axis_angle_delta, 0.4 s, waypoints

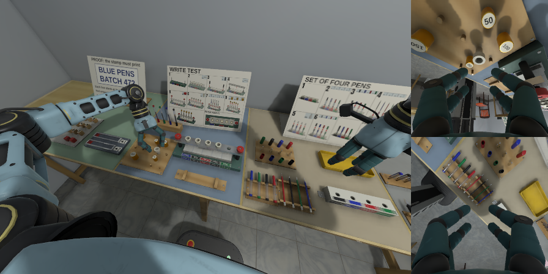R 391 -278 258, 0 0 -100, 76 -65 0, 30, tips 19 -23 131, 19 23 131, -19 24 131, -19 -23 131. L 414 325 84, -35 -35 -87, 71 -71 0, 39, tips 19 27 131, 19 -27 131, -19 -27 131, -19 27 131. Base. Head 15 50. Camera 127 20 566, 62 17 -77, 26 -97 0

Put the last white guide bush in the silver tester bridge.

right position: 0.0 0.0 0.0; gripper: 3.0; thumb: 0.0 -0.1 0.1; index: 0.0 0.1 0.0; middle: 0.0 0.0 0.0; ring: 0.0 0.0 0.0
left position: -0.1 0.0 -3.1; thumb: 0.0 0.0 0.0; middle: 0.0 0.0 0.0; ring: 0.0 0.0 0.0
base: 0.0 0.0 0.0
head: 0.0 -0.1
